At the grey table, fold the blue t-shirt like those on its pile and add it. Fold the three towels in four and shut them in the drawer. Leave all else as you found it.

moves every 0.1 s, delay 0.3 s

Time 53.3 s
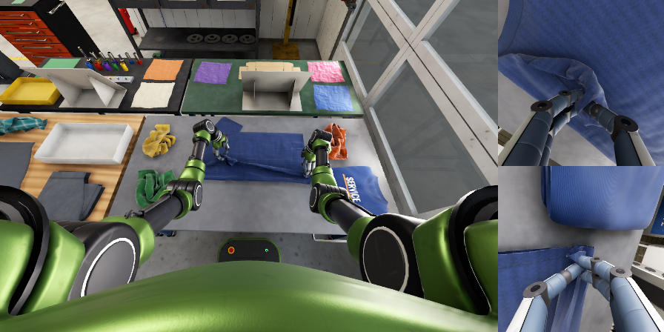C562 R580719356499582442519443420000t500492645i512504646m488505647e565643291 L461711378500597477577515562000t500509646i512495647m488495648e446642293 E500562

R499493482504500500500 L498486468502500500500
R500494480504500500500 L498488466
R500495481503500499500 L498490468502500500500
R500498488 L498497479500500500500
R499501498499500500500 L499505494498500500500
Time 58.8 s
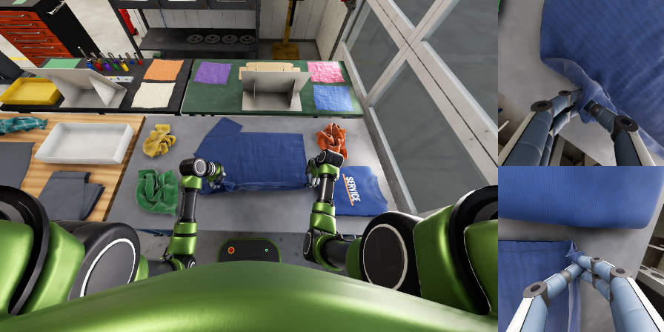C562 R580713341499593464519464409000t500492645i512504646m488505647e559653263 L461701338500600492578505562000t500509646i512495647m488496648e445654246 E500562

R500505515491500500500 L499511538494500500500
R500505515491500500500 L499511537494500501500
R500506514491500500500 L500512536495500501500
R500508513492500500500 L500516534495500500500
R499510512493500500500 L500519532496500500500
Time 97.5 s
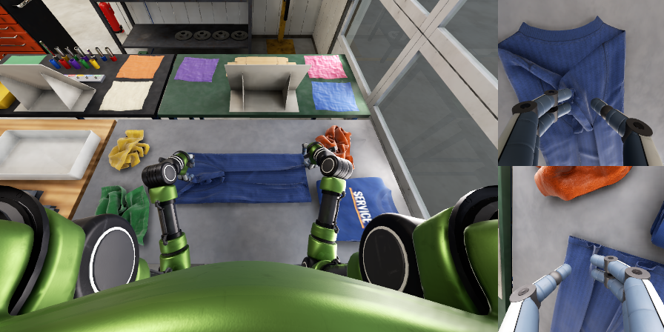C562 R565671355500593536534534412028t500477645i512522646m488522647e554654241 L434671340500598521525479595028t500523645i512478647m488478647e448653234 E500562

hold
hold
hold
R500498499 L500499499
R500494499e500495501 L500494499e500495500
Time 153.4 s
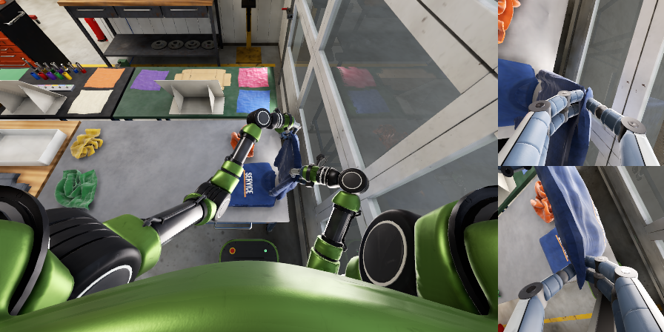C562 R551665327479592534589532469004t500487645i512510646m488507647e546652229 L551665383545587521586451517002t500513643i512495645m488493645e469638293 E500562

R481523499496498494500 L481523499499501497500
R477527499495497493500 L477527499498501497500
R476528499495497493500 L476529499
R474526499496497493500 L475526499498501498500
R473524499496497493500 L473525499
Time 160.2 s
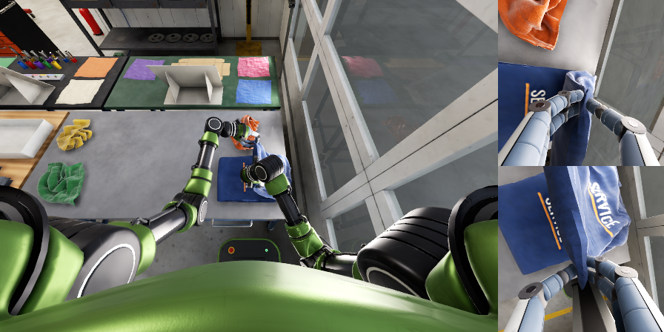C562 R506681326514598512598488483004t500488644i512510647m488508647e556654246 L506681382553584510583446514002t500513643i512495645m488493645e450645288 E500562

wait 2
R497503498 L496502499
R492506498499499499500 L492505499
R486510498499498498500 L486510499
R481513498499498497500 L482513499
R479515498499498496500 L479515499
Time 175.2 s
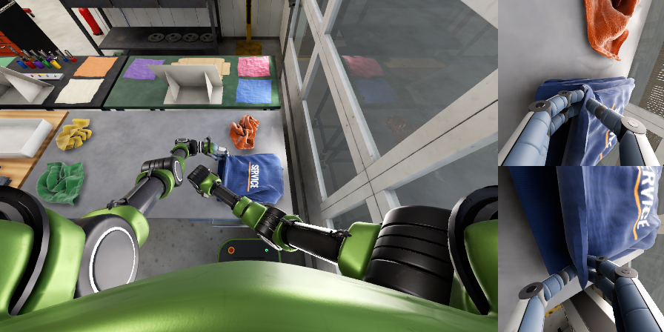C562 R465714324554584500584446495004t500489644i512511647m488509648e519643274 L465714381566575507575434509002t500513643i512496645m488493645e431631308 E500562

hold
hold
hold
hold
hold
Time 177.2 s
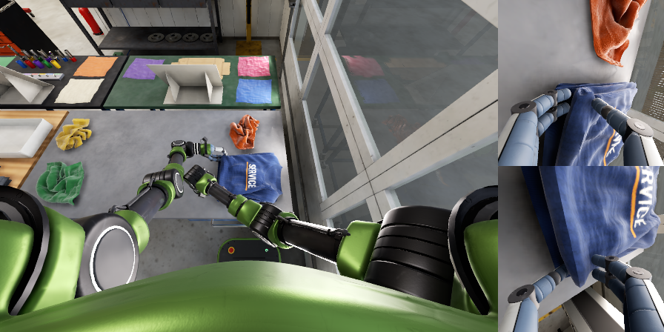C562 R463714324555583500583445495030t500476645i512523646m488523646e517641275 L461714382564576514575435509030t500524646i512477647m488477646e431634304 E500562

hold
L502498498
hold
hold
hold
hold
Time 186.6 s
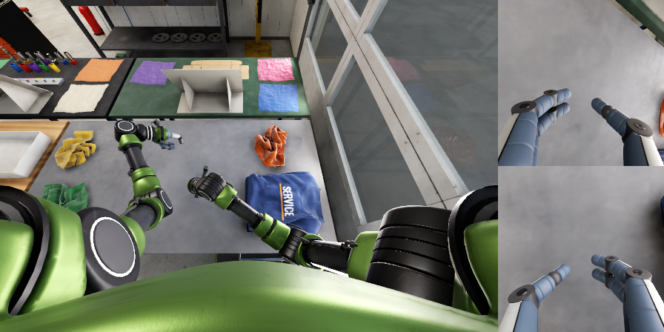C562 R452688322500597526598505483030t500476645i512523646m488523646e540652258 L406683382525593526592469525030t500524646i512477647m488477646e421641289 E500562

hold
hold
hold
R507496502500502501500t500495500i500505500m500505500 L509498501500500501500t500505500i500495500m500495500
R514492504499504502500 L520495502501501502500t500513500i500487500m500488500
R524486507498507503500i500504500 L535492505501501503500t500512500i500488500
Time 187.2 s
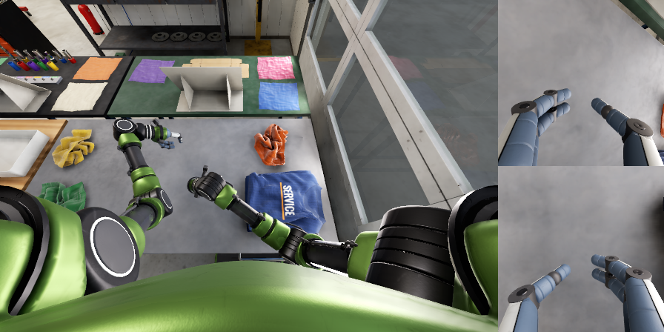C562 R452688322500596526598505483030t500476645i512523646m488523646e540652258 L406682382525593526592469525030t500524646i512477647m488477646e421641289 E500562

R532482509497509504500 L545489506502502503500
R536478511497510505500 L552489508502502504500
R538478511497511505500 L553488508502502504500
R538478511497511505500 L554488508502502504500
R538478511497511505500 L554488508503502504500
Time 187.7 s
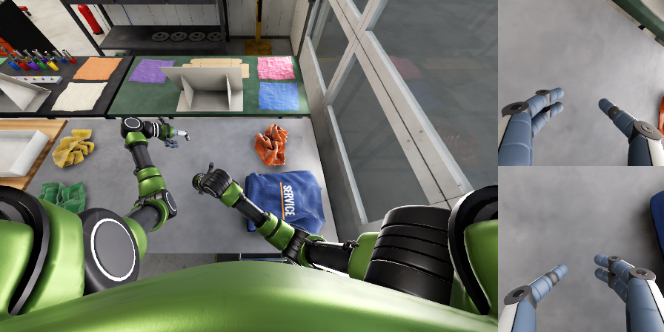C562 R459683325498597524596508475040t500471645i512528647m488528647e545653257 L418680384522594527593471524053t500536646i512465647m488466647e427643287 E500562

R538478512497511505500 L554488508503502504500
R538478512497511504500 L554489508503502504500
R540481513497512504500 L554490508502503504500
R541484514497512503500 L554492509502503504500
R543490516496512502500 L554495510502503504500
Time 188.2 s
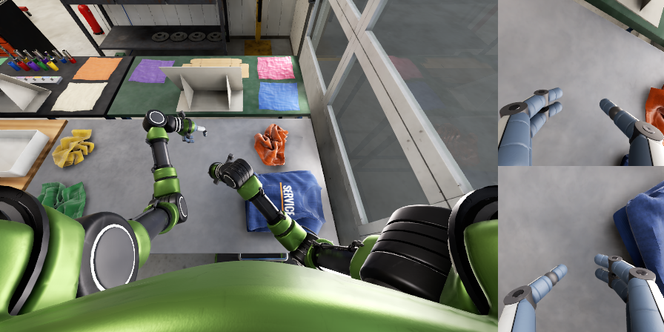C562 R475674330494598520590514460040t500471645i512528647m488528647e550654254 L440676388517594529595477520054t500536646i512465647m488465647e436645287 E500562

R545496518496513501500 L554499510502503505500
R546503521495513500500 L554503510502503505500
R547507522495513499500 L553506511502503505500
R548509523495513499500 L553507511501503504500
R548510523496514499500 L552508511501503504500
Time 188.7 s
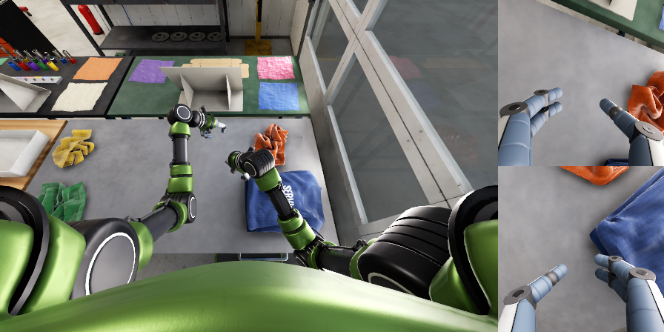C562 R492669337493599515581515443040t500471645i512528647m488528647e553654253 L462674393511594531597483515054t500536646i512465647m488465647e444644289 E500562

R548511523496514499500 L551508511501504504500
R548511523495514498500 L551508511502504505500
R548510523495513498500 L551508511502504505500
R548510524495513498500 L552508511502503505500
R547510524496513498500 L551508511502503504500
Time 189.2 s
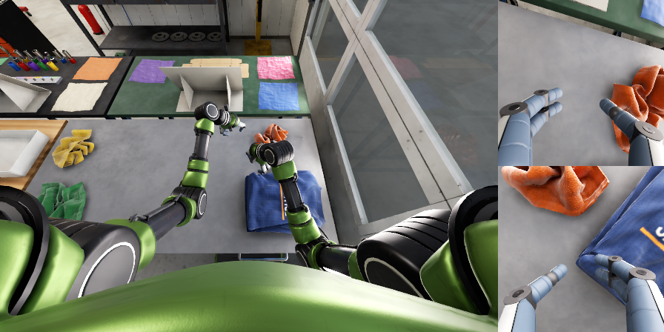C562 R513673347496599509568509427040t500471645i512528647m488528647e553654255 L484677398507595532599490510054t500536646i512465647m488465647e452641295 E500562

R546510523496513499500 L550507511502503504500
R540509519496512499500 L543506509501503504500
R531507514497509499500 L533505506
R518504508 L520502503
R508501503 L509501500501501500500
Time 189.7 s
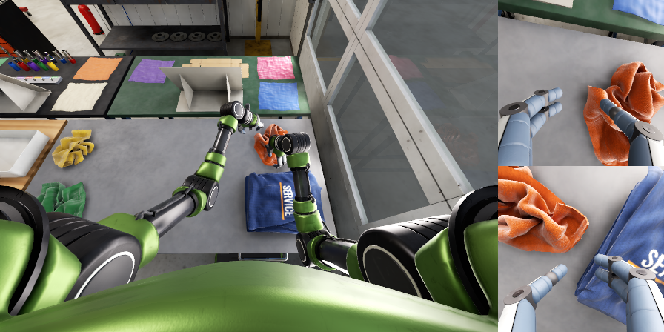C562 R532678357499600502553502415040t500471645i512528647m488528647e553653262 L505681403501594534600497506054t500536646i512465647m488465647e462635302 E500562

R502500500500501499500 L502499499
hold
R499499499 L499499499500500500500
hold
R500502500t500504500i500495500m500495500 L499501499t500495500i500505500m500505500
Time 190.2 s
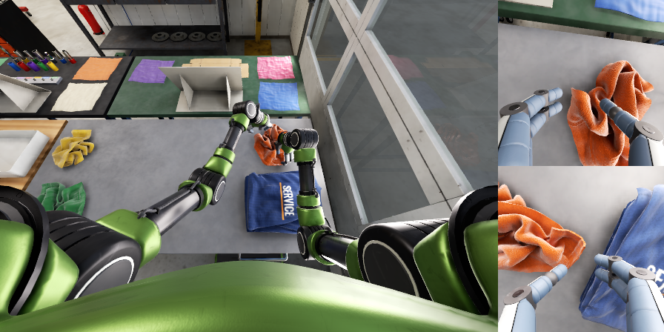C562 R539679360500600500548500412040t500471645i512528647m488528647e554653264 L512682405500594534600499504054t500536646i512465647m488465647e465633303 E500562

R500506500500501500500 L499506498
R501513500500503500500t500504500 L499513496500501500500t500495500i500505500m500505500
R502520500500504500500t500505499i500496499m500496499 L499520495t500499500i500501500m500501500
R503525500501505500500t500501500i500499500m500499500 L499525495500501501500t500494498i500505499m500504499
R502528500501505500500t500504499i500497499m500497499 L499526496500501501500t500497500i500503500m500503500
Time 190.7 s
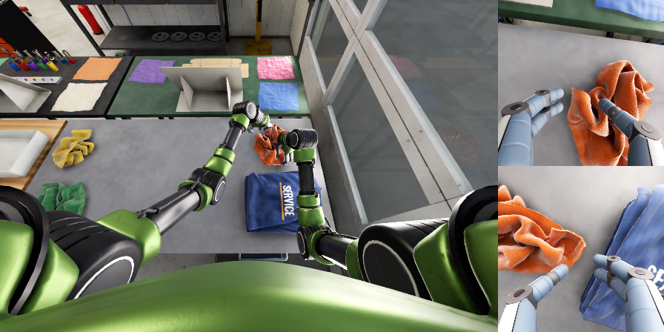C562 R539681361500600500547500412033t500474645i512524647m488524646e554653263 L512683405500594534600499504047t500533646i512468647m488468647e465633303 E500562

R502529500501505500500t500499501i500501501m500501501 L499526498t500494499i500504499m500504499
R501529500500504500500 L499525501500502500500t500500501i500500501m500501501
R501526500500503500500 L499522503
R500521500500502500500 L499518503i500499500
R500514499 L499512501t500501500
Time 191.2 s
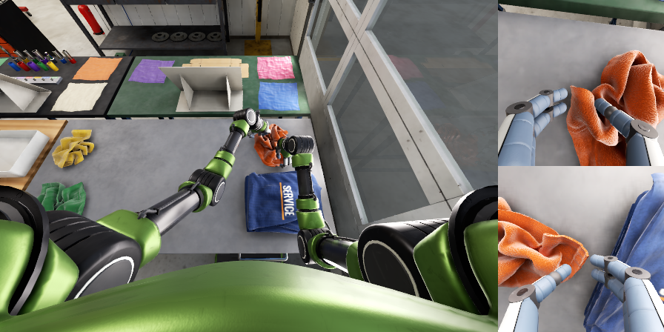C562 R540692361500600500541500409028t500477645i512522646m488522646e554653260 L512694404499594534600500502038t500527645i512473646m488472646e465633303 E500562

R500508499
L499501499500500501500
hold
L500499499
hold
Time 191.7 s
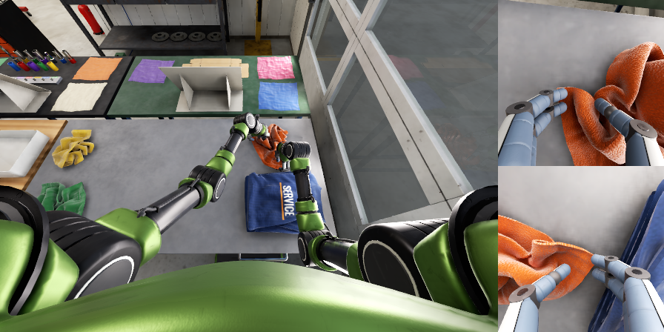C562 R540699361500600500539500408030t500476646i512523647m488523647e554653259 L512700405500594534600500501040t500529645i512472646m488472647e466631305 E500562

hold
hold
R498499499 L499499499
R498499500 L499500500
hold
hold
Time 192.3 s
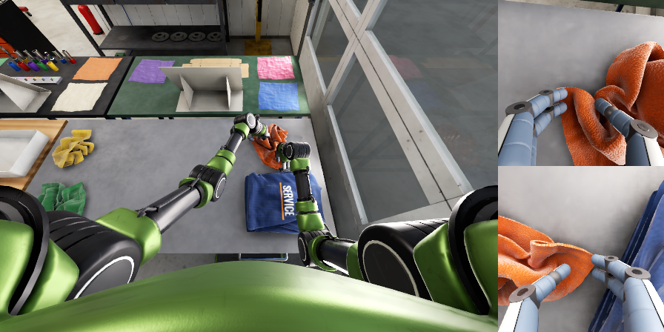C562 R540699361500600500539500408030t500476646i512523647m488523647e554653259 L512700405499594534600501501040t500529645i512472646m488472647e466631306 E500562

L499499499
hold
hold
hold
R500501499 L497500499496503500500
R501503500500501500500 L495501499491506501500
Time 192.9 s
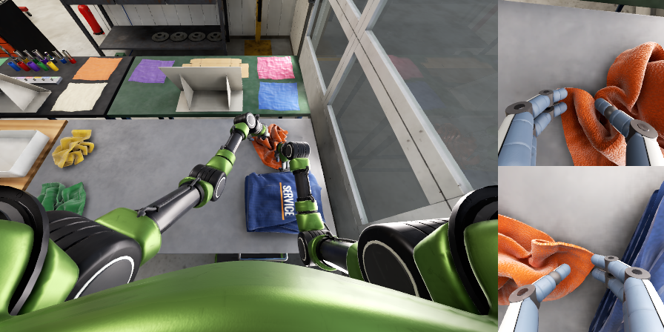C562 R540699362500600500539500408030t500476646i512523647m488523647e554653260 L511701405499594534600501501040t500529645i512472646m488472647e466631306 E500562

R502504501 L494501499487508502500
R502504501 L494501498486509502500
R502503501
hold
R500500499 L498499497498501500500
L499498498
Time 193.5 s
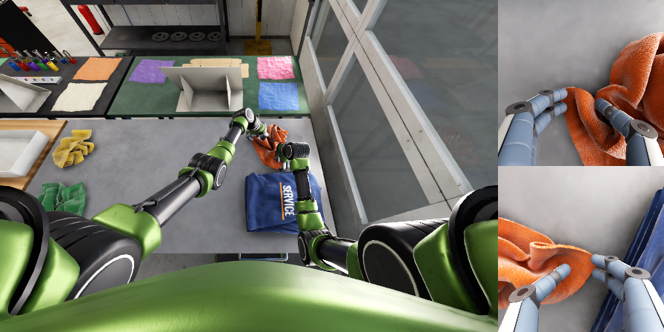C562 R541701362500600500538500407030t500476646i512523647m488523647e554653260 L510701405500598520600502492040t500529645i512472646m488472647e467620317 E500562

hold
hold
Lt500501500
L499500499
R499501499
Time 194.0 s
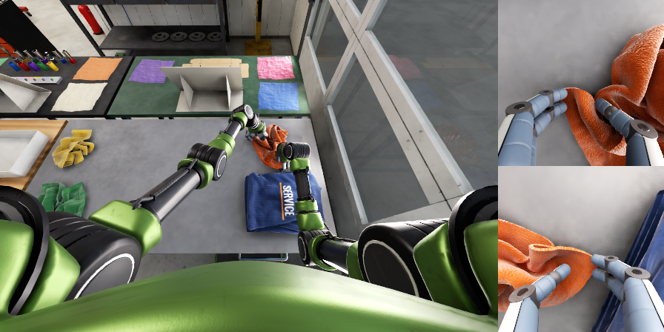C562 R541701362500600500538500407030t500476646i512523647m488523647e554653260 L509701405500598517599502490040t500529645i512472646m488472647e467618318 E500562

R499502499 L499502499
R500504499
R500504499 L499502498
R500504499
R500504499 L499501498m500500499
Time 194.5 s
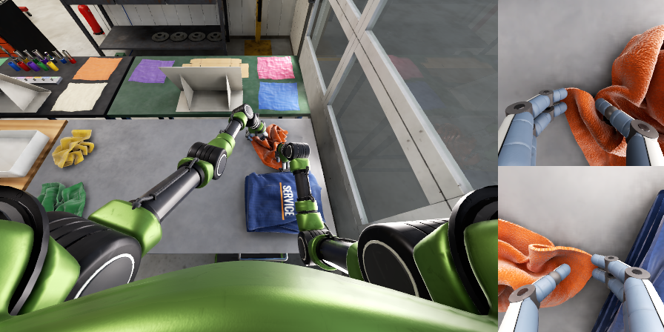C562 R541702362500600500538500407030t500476646i512523647m488523647e554653260 L509702405500598517599502490040t500529645i512472646m488472647e467617319 E500562

L499502498
hold
Lt500500501
hold
Ri500500499
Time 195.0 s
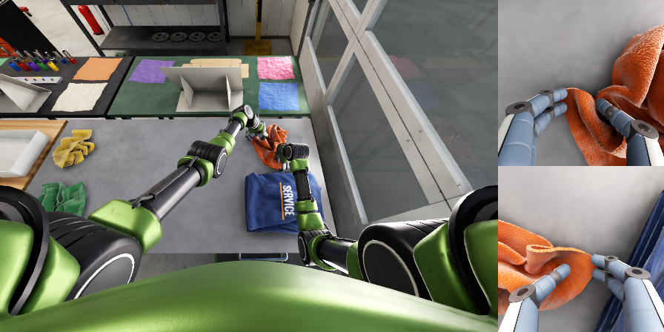C562 R541703363500600500538500407030t500476646i512523647m488523647e554653260 L509702405500598518599501490040t500529645i512472646m488472646e468616320 E500562

R500503499m500500499
hold
Rt500505500i500497501m500496500 Lt500495500i500504500m500503500
R499502500 Lt500494500m500504501
R499503501t500505500
R498503502t500505500i500496501m500496501 L499502498t500494499i500504500m500504500
R498503502t500505500i500495500m500496500 Lt500495500i500504501m500505500
R498502503t500505500i500495500m500496500 Lt500495500i500504500m500506500
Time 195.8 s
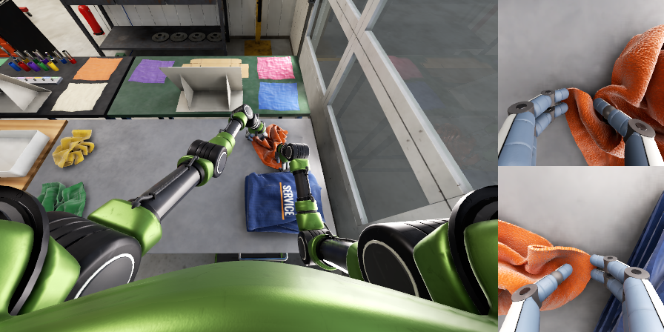C562 R541703363500600500538500407023t500480646i512520646m488520646e554653261 L509702405501598518599501490033t500525646i512475646m488475647e468616320 E500562

R498502503t500505500i500495500m500495500 Lt500496500i500505500
R498503503t500505500i500495500 L499502498t500496500i500505500m500505500
R498502502t500505500i500496500m500496500 Lt500496500i500505500m500505500
R498502502t500505500i500496500m500496500 L499502498t500496500i500505500m500505500
R498502502t500505500i500496500m500496500 Lt500496500i500505500m500505500
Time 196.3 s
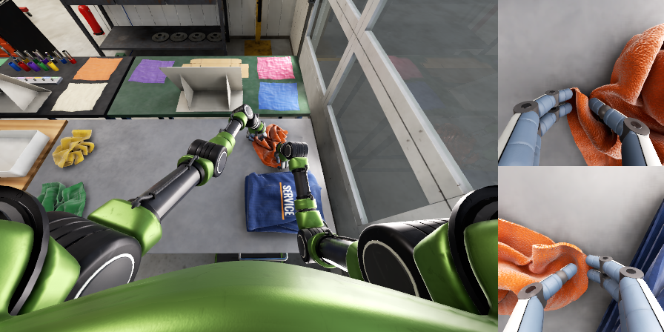C562 R540703365500600500538500407010t500487646i512514646m488514646e554653262 L509702405500598518599501490021t500519645i512481647m488481647e468616320 E500562

Rt500505500m500496501 Lt500496501i500505500m500505500
R499503501t500506500i500496500m500495500 Li500505500m500505500
Rt500502499i500495500m500494500 Lt500496500i500505500m500506500
Rt500501499i500497500m500499499 L499503498t500494500i500505500m500506500
R500503499t500512494i500491496m500490496 Li500506500m500506500
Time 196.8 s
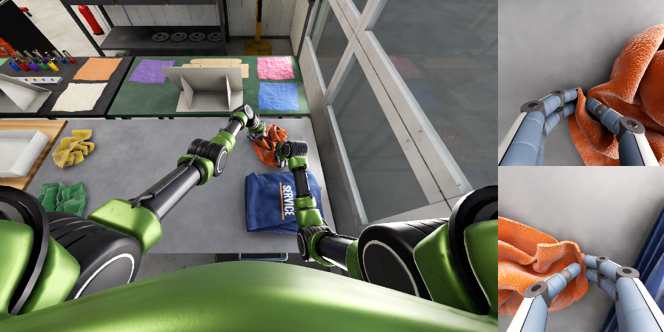C562 R540703366500600500538500407004t500491647i512512647m488512647e554653263 L510702406500598518599502490010t500514646i512487647m488487647e468615321 E500562

Rt500522489i500485493m500484493 Lt500497500i500506500m500507500
R500502499t500529484i500480490m500478490 Lt500500499i500507499m500507499
Rm500479490 Li500508499m500503499
Rt500527484 L499502497t500497499i500504498m500504498
R499503499 Lt500487495i500509495m500510495
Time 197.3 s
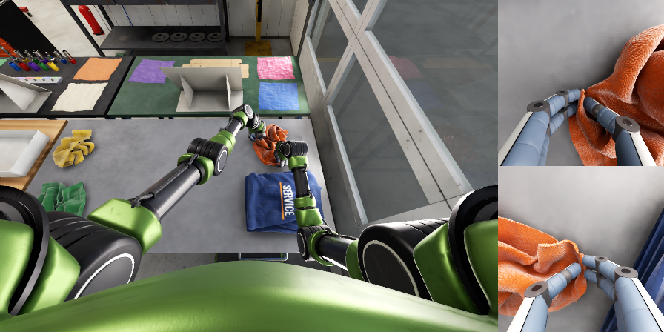C562 R540703366500600500538500407002t500492646i512510647m488510647e554653264 L510702406500598518599502490003t500512646i512492648m488491648e468614321 E500562

Lt500478490i500516491m500517492
Lt500473485i500521488m500522489
Li500521489
hold
hold
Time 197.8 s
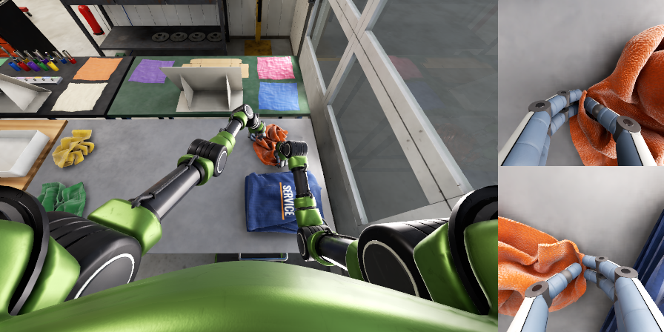C562 R540703366500600500538500407001t500492646i512510647m488510647e554653263 L509702405500598518599502490000t500510645i512494647m488494647e468615320 E500562

R500495501501500499500 L497494498500497499500
R500486503 L494485498501494499500
R500472507503499500500 L489472498501489498500
R500459510504499500500 L486461497502485497500
R500453512505498500500 L484454496502482496500
R500452514505499499500 L483453496502481496500
R499454516505499500500 L481455496502480496500
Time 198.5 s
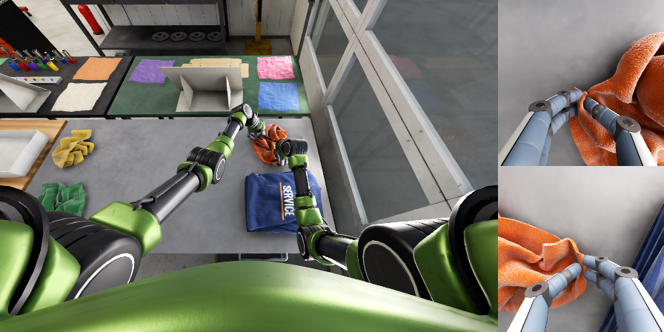C562 R540697367500600502538502408001t500492646i512510647m488510647e554653264 L507697405500598518600500498000t500510645i512494647m488494647e464625312 E500562

R498458518504499500500 L478457497502479496500
R496460519504499500500 L476460495501479496500
R496462519505499500500 L476462495501479495500
R495462519505499500500 L475463494501479495500
R495462520505499500500 L475462494501479495500
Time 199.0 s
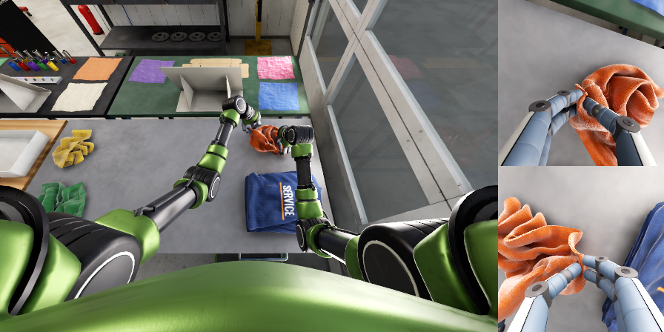C562 R540678374500600509540508409001t500492646i512510647m488510647e553651272 L499678404500598521596494526000t500510645i512494647m488494647e460634303 E500562

R495462520505500500500 L475462494501479496500
R495462520505500500500 L476462494501479496500
R495461519505499499500 L476462494502479495500
R495459518506499499500 L476459493502480495500
R495456516506499500500 L478456492502481495500
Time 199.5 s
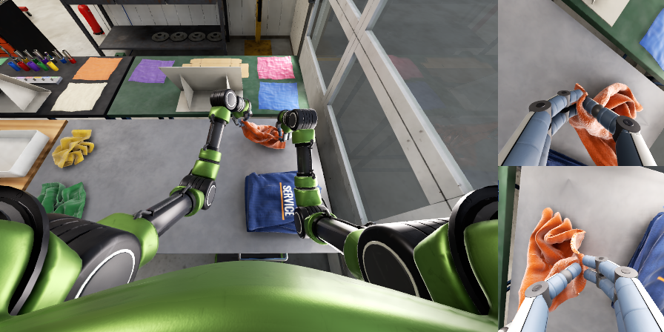C562 R538662383500599516541514410001t500492646i512510647m488510647e552648282 L489662402500597523583487554000t500510645i512494647m488494647e456638299 E500562

R494454513505499500500 L481454491502483496500
R494453512505499500500 L483453491503484496500
R494453511505499500500 L484453491503484496500
R494453510505499500500 L484453491503484496500
R494454510505499500500 L485454491503485496500
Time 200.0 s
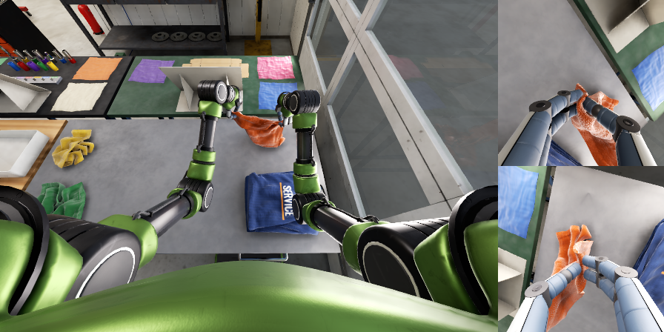C562 R535645391500597523542521412001t500492646i512510646m488510646e550643292 L480644399501597526564480574000t500509645i512494647m488494647e455638299 E500562

R495460508 L487460492503487497500
R496469506503500500500 L490469494502490497500
R497481503 L494480496
hold
L499497498500499500500
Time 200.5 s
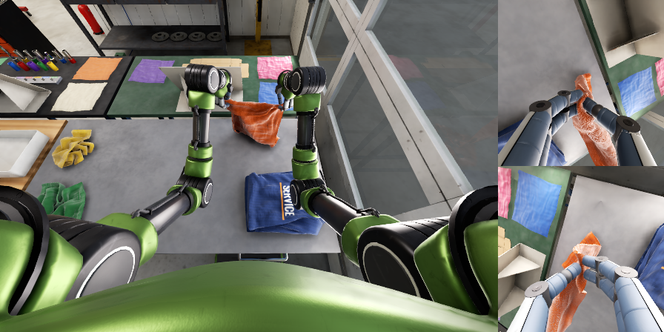C562 R533626395500596529543527414001t500492646i512510646m488510646e548637302 L474626396500595530545473585000t500509645i512495647m488494647e455636302 E500562

hold
hold
R500499499
hold
hold
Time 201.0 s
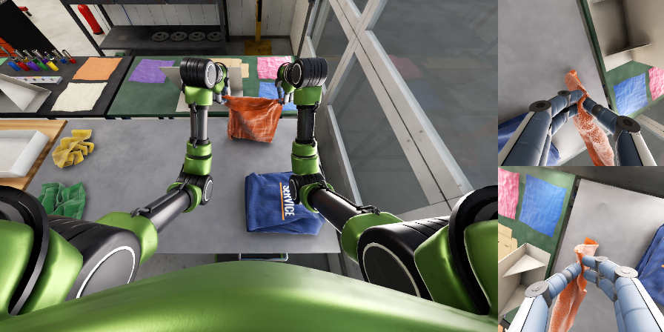C562 R532623396500595531543528414001t500492646i512510646m488510646e548636303 L473622395500595531542472587000t500509645i512495647m488494647e455635303 E500562

L500499499
R500496498e500496501 L500496499e500496501
R500490498e500491501 L500490499e500491501
R500483499e500484501 L500483498e500484501
R500477499e500478501 L500477498e500478501
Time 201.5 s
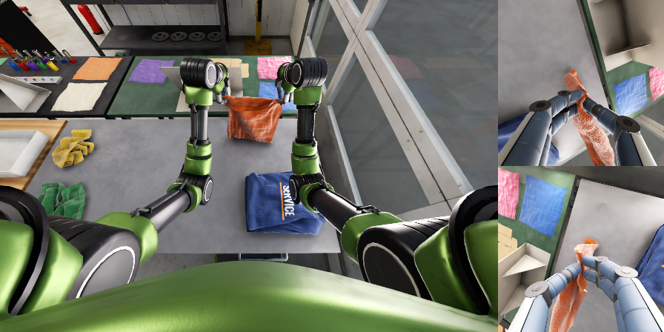C562 R533623396500595531543528414001t500492646i512510646m488510646e548635303 L473623395500595531542472587000t500509645i512495647m488494647e455635303 E500562

R500471499e500473503 L500471498e500473503
R500468498e500471503 L500468499e500471504
R500468499e500471503 L500468499e500471503
R500471499e500472502 L500470499e500472502
R500472499e500473501 L500472499e500473501
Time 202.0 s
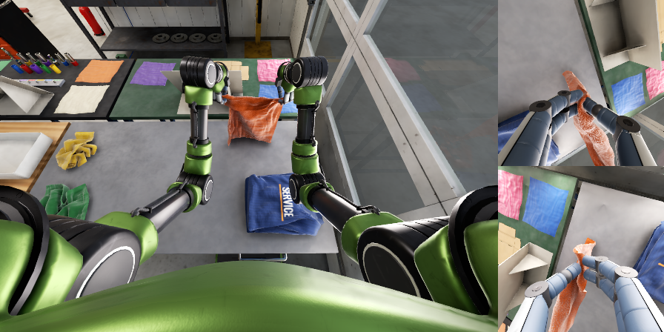C562 R533622396500595531543528414001t500492646i512510646m488510646e548634304 L473622395500595531542472587000t500509645i512495647m488494647e455634303 E500562

R500472499e500473501 L500472499e500473501
R500473498e500473500 L500474499e500473500
R500473498e500473500 L500473499e500473500
R500473498e500473500 L500473498e500473500
R500472499e500472501 L499472498e500473501
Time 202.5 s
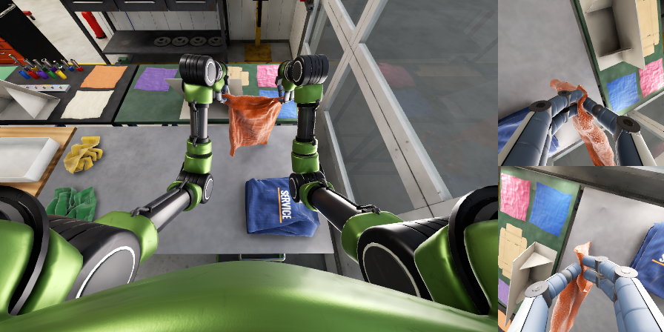C562 R533621396500595531543528414001t500492646i512510646m488510646e548634304 L473621395500595531542472587000t500509645i512495647m488494647e455633304 E500562

R500472499e500472501 L499472498e500473501
R500473499e500473501 L500473499e500473501
R500474499e500473500 L500474499e500473501
R500473499e500473501 L500472499e500473501
R500473498e500473501 L500473498e500473501
